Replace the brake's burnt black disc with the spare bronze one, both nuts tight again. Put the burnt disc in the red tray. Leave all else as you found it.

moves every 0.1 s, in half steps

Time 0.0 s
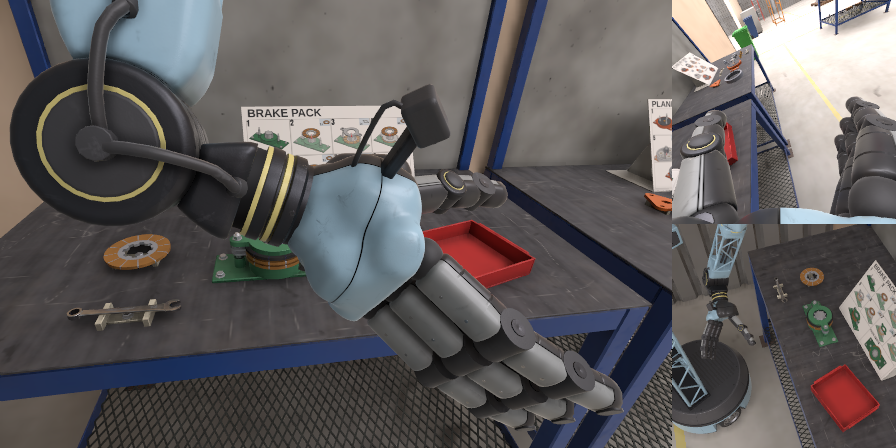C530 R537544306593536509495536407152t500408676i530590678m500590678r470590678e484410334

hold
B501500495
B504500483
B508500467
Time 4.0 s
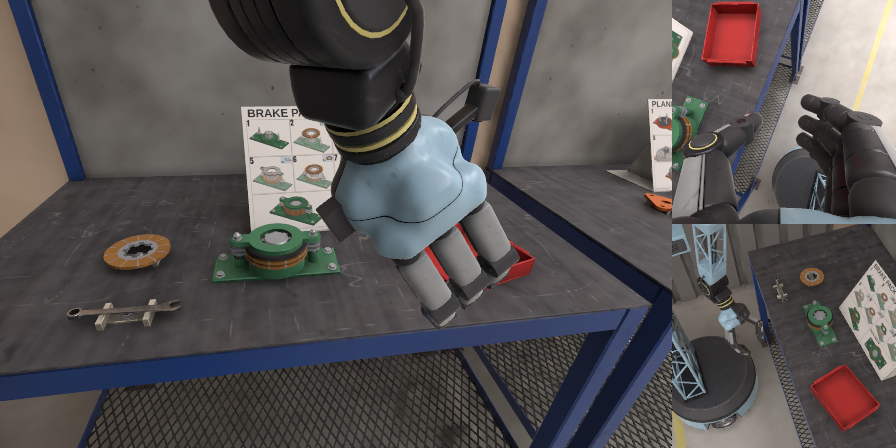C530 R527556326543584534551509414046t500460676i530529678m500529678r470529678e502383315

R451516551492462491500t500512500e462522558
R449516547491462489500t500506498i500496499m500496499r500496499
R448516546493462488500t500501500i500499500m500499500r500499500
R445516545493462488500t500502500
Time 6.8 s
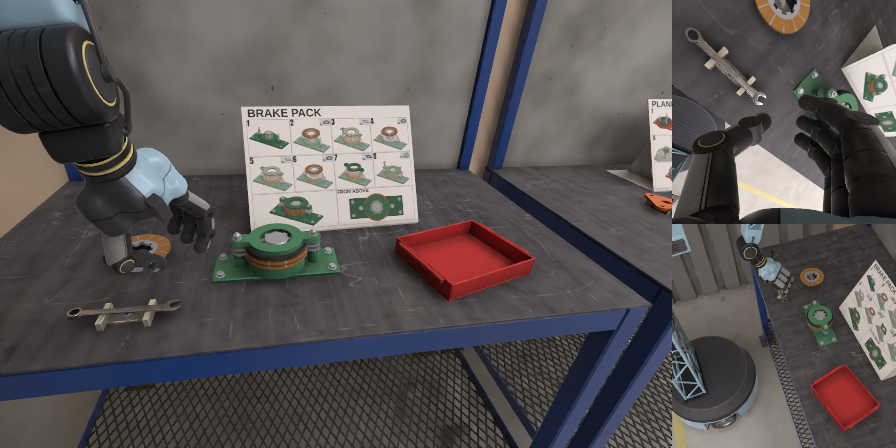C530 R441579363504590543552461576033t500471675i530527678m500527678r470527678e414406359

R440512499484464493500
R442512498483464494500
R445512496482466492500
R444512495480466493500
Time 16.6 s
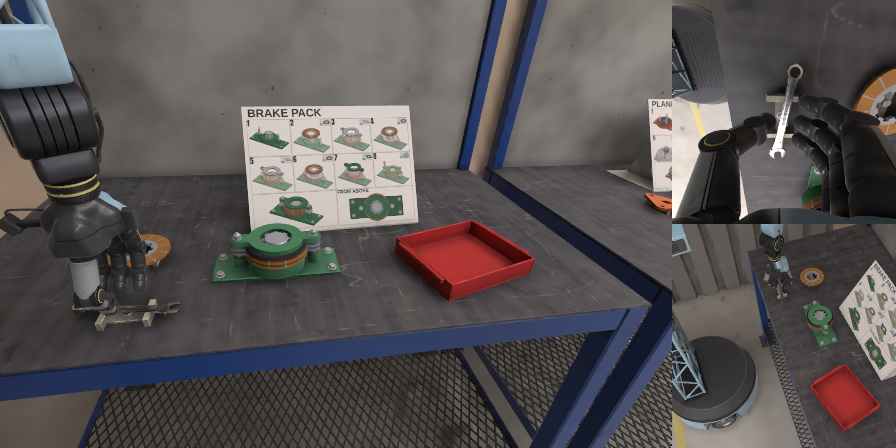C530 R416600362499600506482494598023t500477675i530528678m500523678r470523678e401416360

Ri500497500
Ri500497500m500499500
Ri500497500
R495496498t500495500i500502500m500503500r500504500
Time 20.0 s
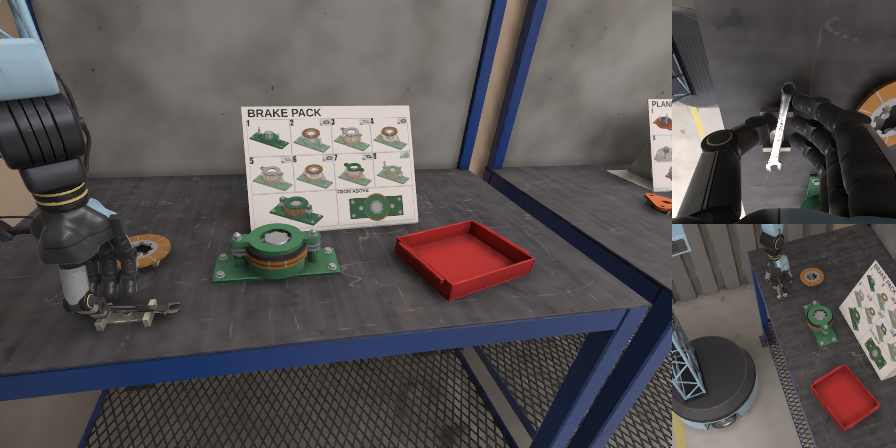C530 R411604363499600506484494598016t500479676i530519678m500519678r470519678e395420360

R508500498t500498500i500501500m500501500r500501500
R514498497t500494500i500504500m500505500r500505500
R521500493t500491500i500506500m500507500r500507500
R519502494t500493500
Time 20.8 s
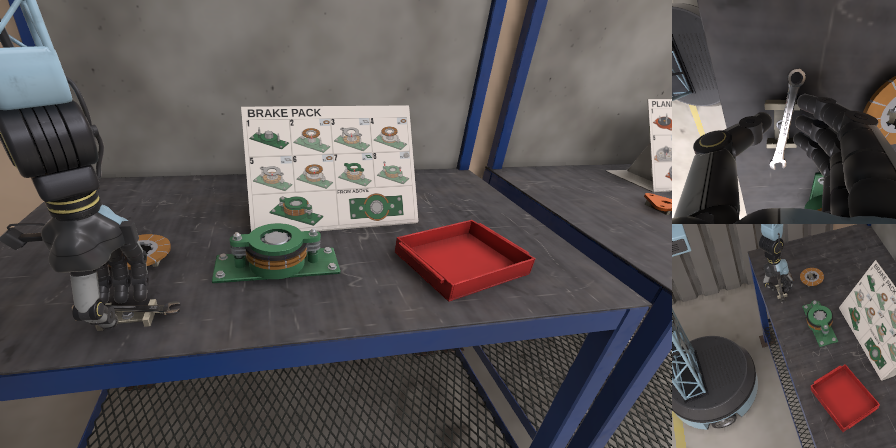C530 R415606362499600507484493598031t500471676i530526678m500526678r470526678e397423361

R500508500
hold
hold
hold
R500502500
Ri500500501
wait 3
R499500498
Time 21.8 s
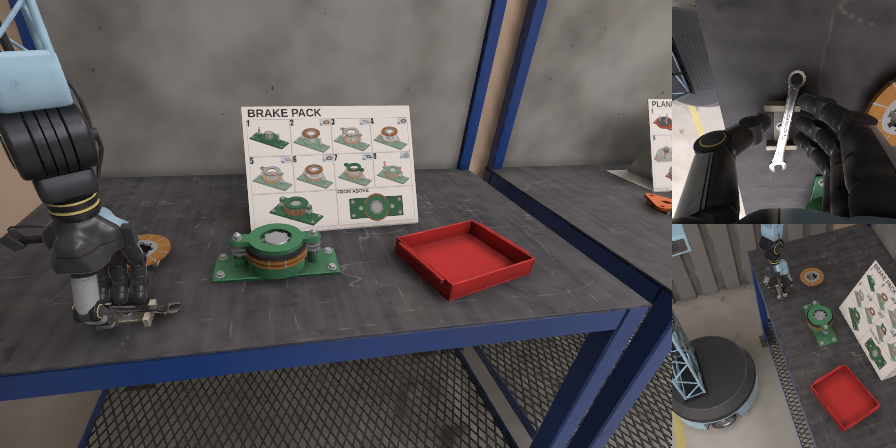C530 R415607362499600507484493598031t500471676i530526678m500526678r470526678e397423362

hold
hold
R500502500
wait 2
R500500500
Ri500498499
hold
Rt500504500i500495500m500497500r500496500
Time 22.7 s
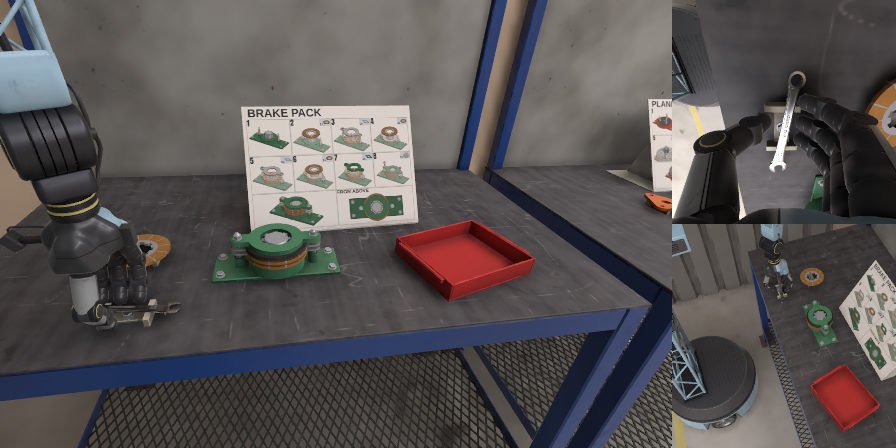C530 R415607362499600507484493598031t500471676i530526678m500526678r470526678e397424362

Rt500505500i500495500m500495500r500494500
Rt500505500i500494500
Rt500505500i500493499m500495500r500494500
Rt500505500i500493499m500495500r500494500
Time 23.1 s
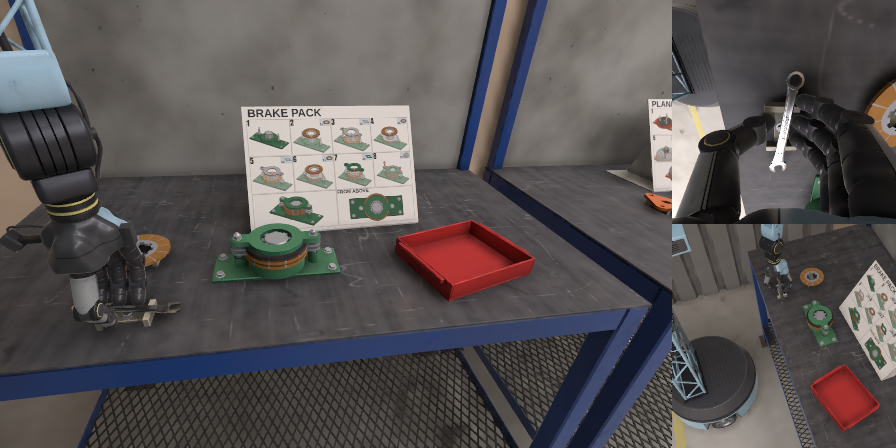C530 R415607362499600507484493598020t500477676i530523679m500520678r470519678e397423362

Rt500505500i500493499m500495500r500494500
Rt500505500i500493499m500495500r500494500
Rt500505500i500494500m500495500r500494500
Rt500505500i500494500m500495500r500494500
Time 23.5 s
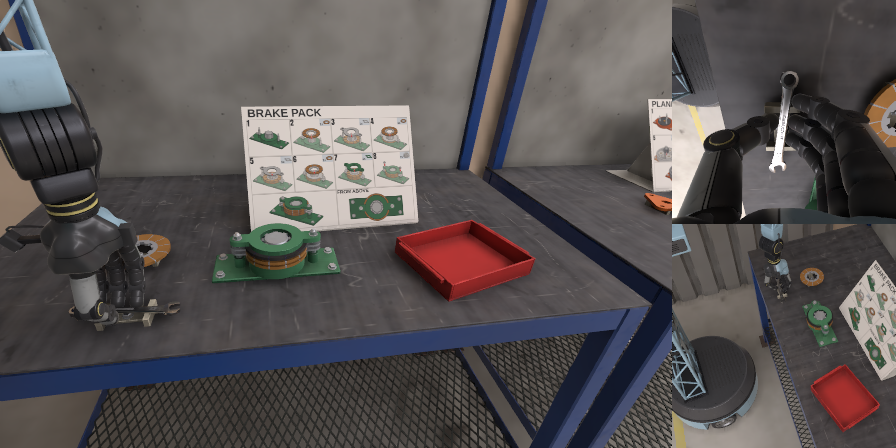C530 R415607362499600507484493598011t500481676i530518679m500515678r470513679e397423362

Rt500500499i500494500m500499500r500499500
Rt500500499i500496499r500500499
Rt500511496i500494497m500494498r500493497
Rt500520492i500490496m500489496r500488496
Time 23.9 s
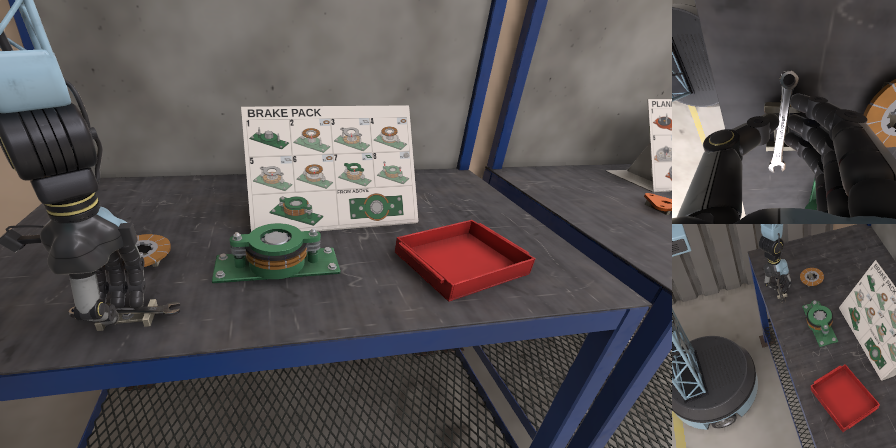C530 R415607362499600507484493598009t500482676i530516679m500514678r470511678e397423362

R502500499t500526488i500486494m500486494r500485494
R502496499
R502492499
R502490499500498500500
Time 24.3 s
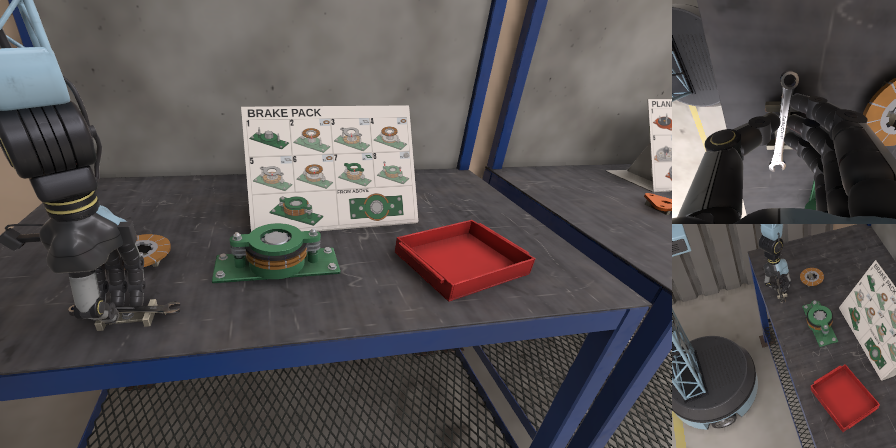C530 R415606362499600507484493598007t500483676i530516678m500513678r470511679e397423361

R500492500500496500500t500519492i500490496m500489496r500488495
R499496498500492500500t500517493i500491497m500490497r500489496
R499500498500490500500
R501500497500490500500m500490496r500489495
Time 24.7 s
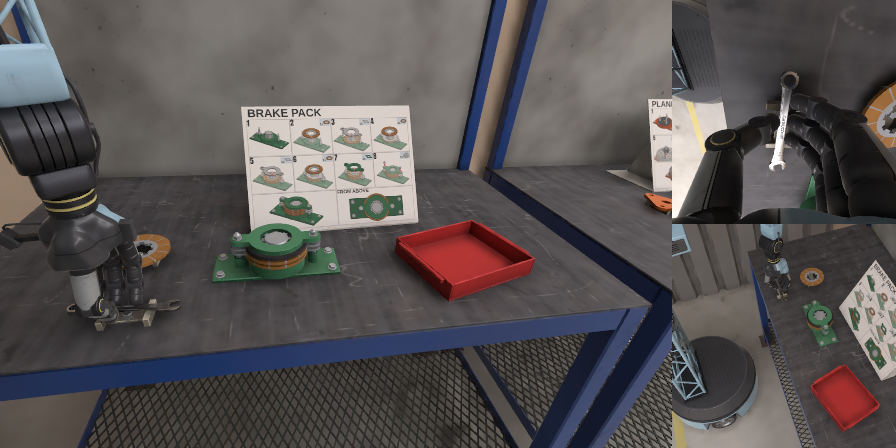C530 R415605361499600507478493597008t500483676i530516678m500514679r470511679e397422361

R502502499500490500500
R502502499
R500506500
R500506500
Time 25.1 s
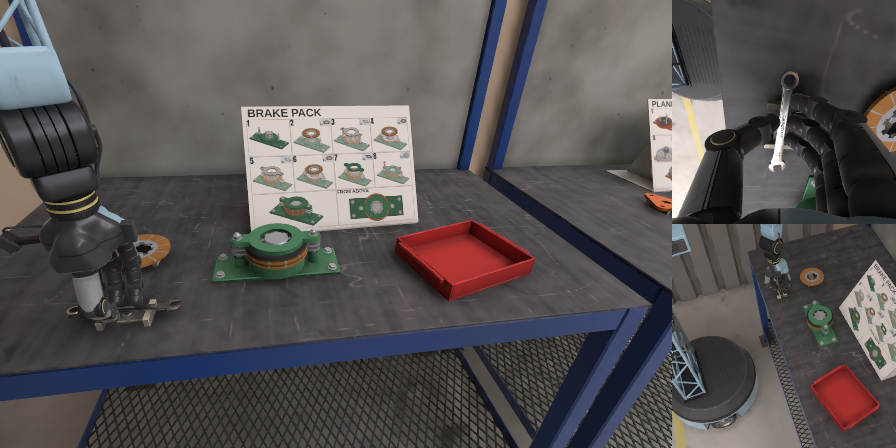C530 R415606361499600507475493597007t500483676i530516678m500514678r470511679e396423361

R500506500
R500504500
hold
hold
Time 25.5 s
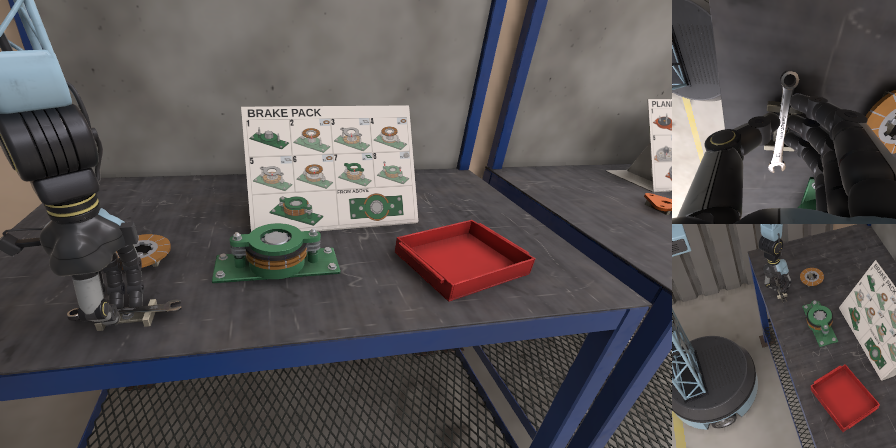C530 R415607361499600507475493597007t500483676i530516678m500514678r470511678e396424361

Rt500513495i500493498m500492497r500492497
Rt500505498i500498499m500497499r500497499
Rt500499500i500501500m500501500r500501500
hold
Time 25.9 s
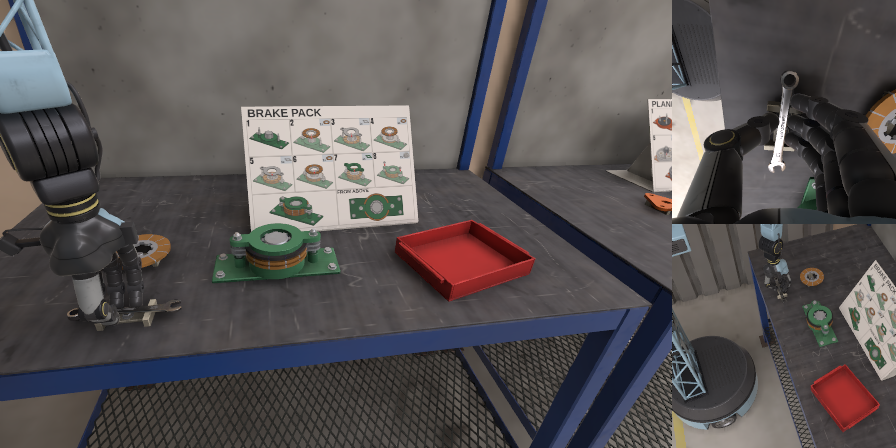C530 R415607361499600507475493597011t500481676i530518679m500515679r470513679e396424361

Ri500501500m500501500r500501500
R500498500t500499500i500501500m500501500
R500486500t500497500i500503500m500503500r500503500
R500472500t500493499i500506499m500507499r500508499
R502466499m500507499r500510499
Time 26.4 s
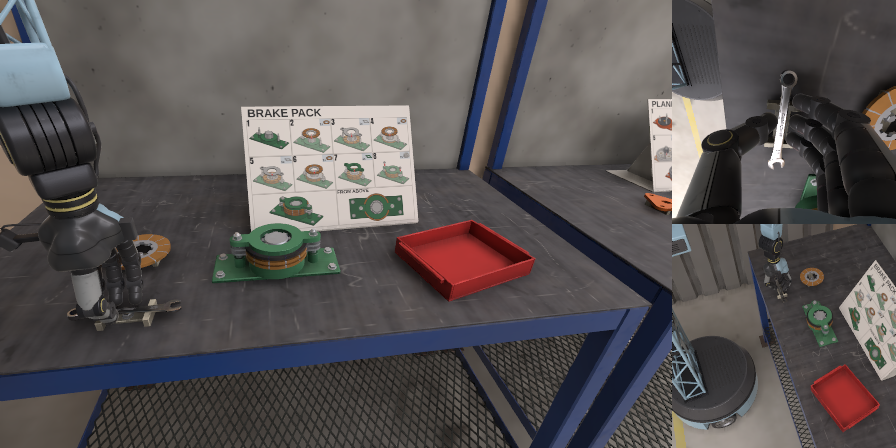C530 R415604361499600507475493597017t500478676i530520678m500518678r470516678e396421361

R502468499t500496500i500503500
R500480500t500499500r500504500
hold
hold
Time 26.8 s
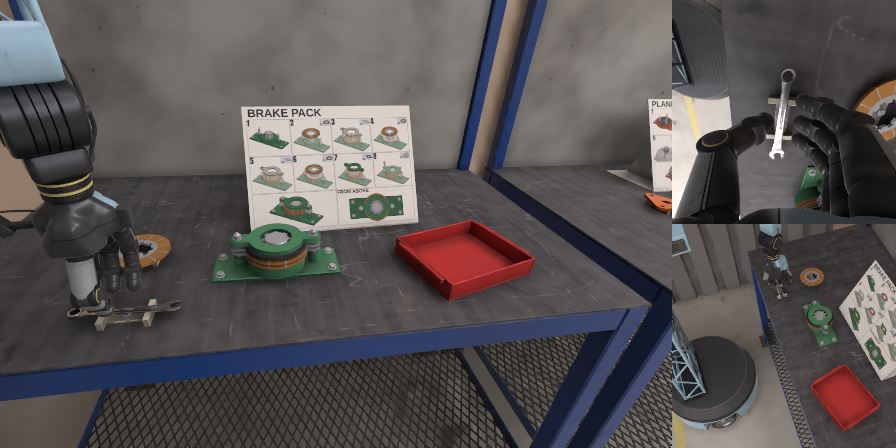C530 R415600361499600507475493597025t500474676i530524678m500523678r470523678e398416360

hold
R487488498498508501500t500496500i500504500m500504500r500504500
R479478496498514501500
R482480496r500504500
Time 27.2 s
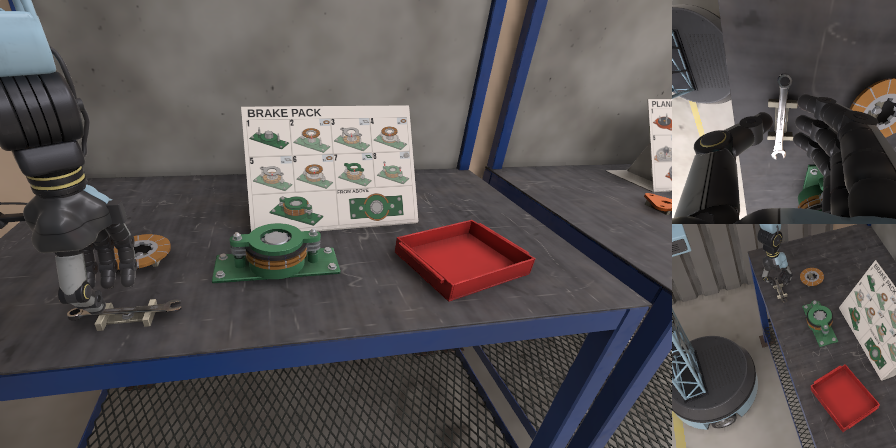C530 R412597361499600506481494598031t500472676i530527678m500526678r470526678e398414359

R492494498499504498500
R498500501r500501500
hold
hold
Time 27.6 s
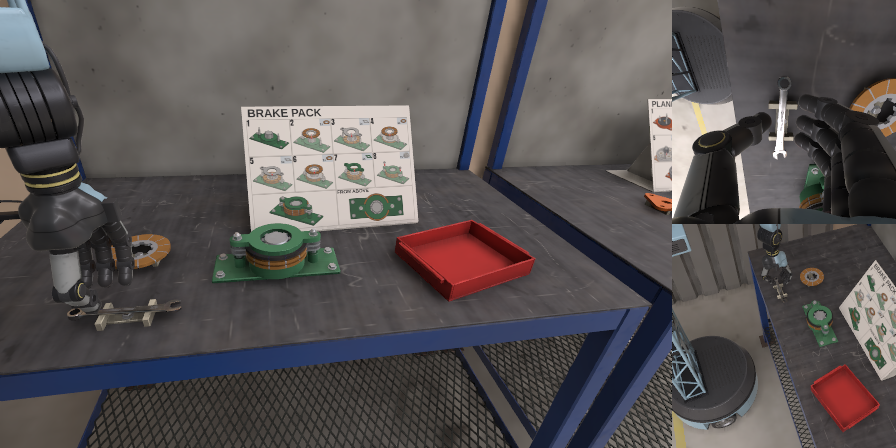C530 R412597360499600506481494598033t500471676i530527678m500527678r470528678e397413358

hold
hold
Rt500501500i500498500m500499500r500498500
R500504500t500504500i500494500m500496500r500495500
R500508500
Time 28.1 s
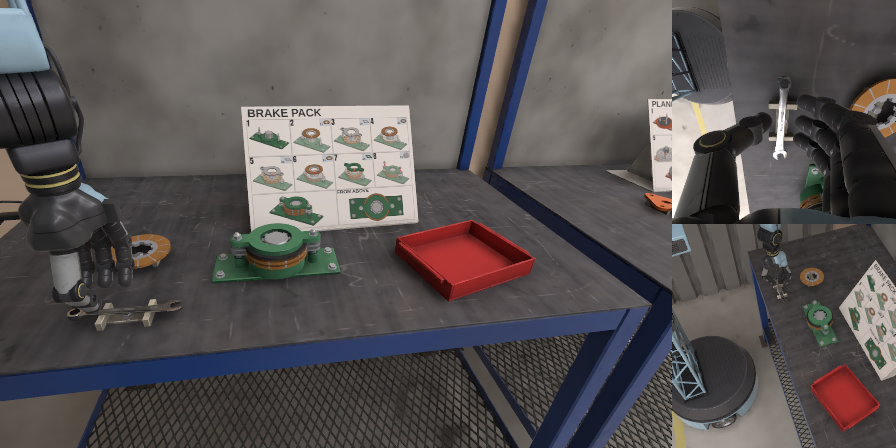C530 R412597360499600506481494598029t500472676i530524678m500525678r470525678e397413358

R500512500t500504500i500494500m500496500r500495500
R500512500t500504500i500495500m500496500r500495500
R499512498t500504500m500496500r500495500
R499510498501500502500t500504500m500496500r500497500
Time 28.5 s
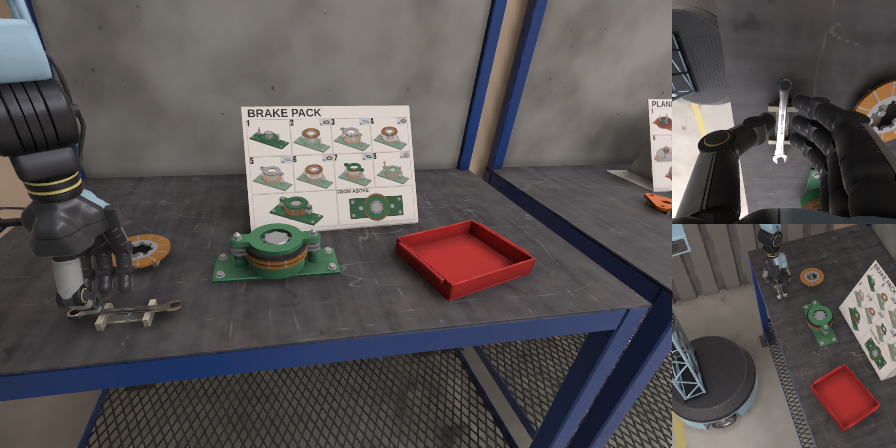C530 R412600360499600506481494598020t500477676i530519678m500520678r470519678e396416359

R500510500i500498500m500499500
R500510500t500509497i500494498m500496499r500495499
R500510500t500501500i500500499m500499500r500499500
R500510500t500504499i500498499m500497499r500497499
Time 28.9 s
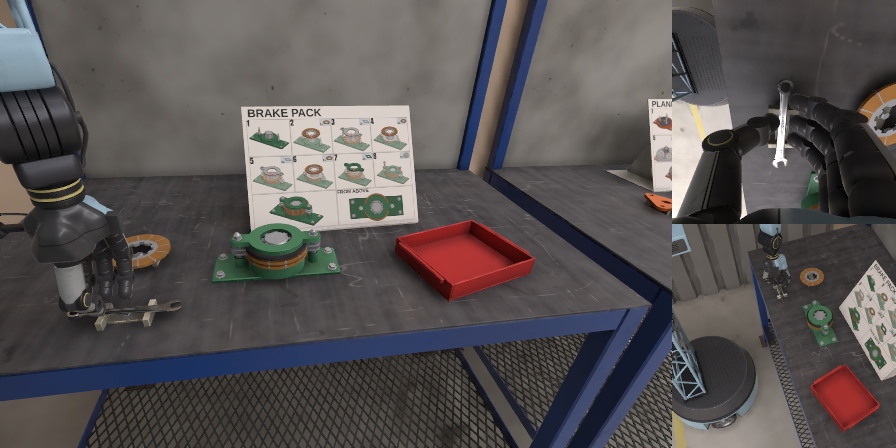C530 R412602360499600506481494598012t500482675i530516677m500518677r470516678e396418360

R500508500t500498502i500503501m500501501r500502501
R500506500
R500506500m500501501
R500506500t500499500r500501500
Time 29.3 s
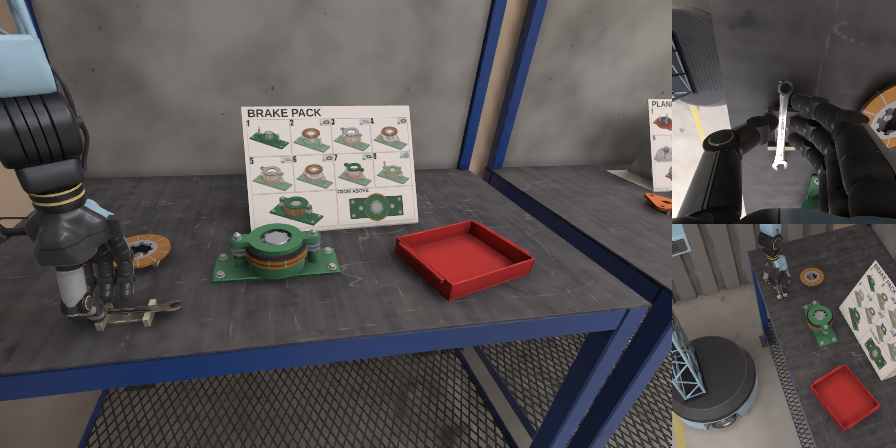C530 R411603360499600506481494598015t500480676i530518678m500518678r470518678e396419360

R500506500
R500504500
R500504500
R500506500
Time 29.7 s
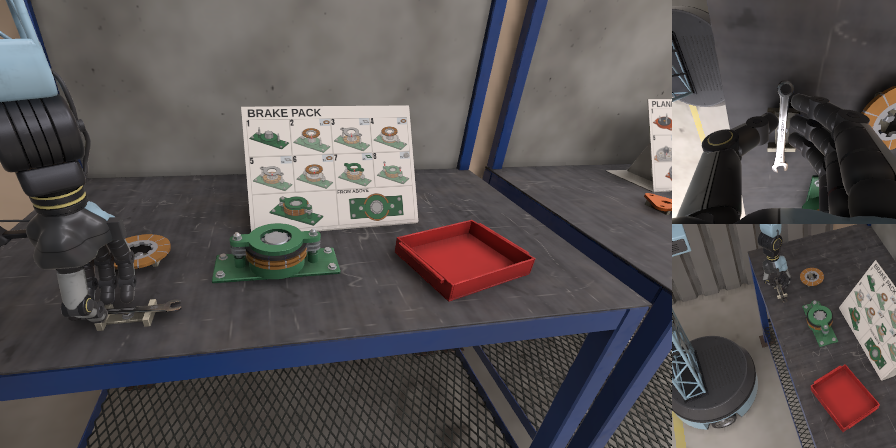C530 R411604361499600506481494598015t500480676i530518678m500518678r470518678e396420360

R500500500
hold
hold
hold
hold
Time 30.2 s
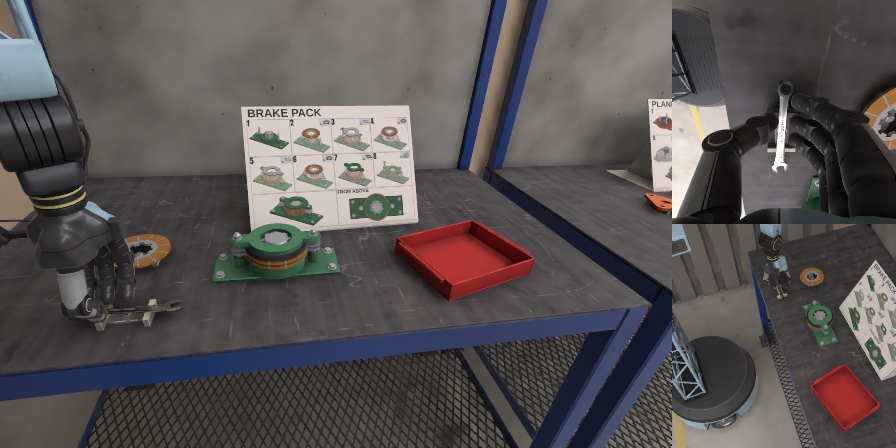C530 R411604361499600506481494598015t500480675i530518678m500518678r470518678e396420360

hold
R507498501t500498501i500502500m500501500r500502500
R514498501t500494501i500504500m500504500r500504500
R520500503t500495500i500504500
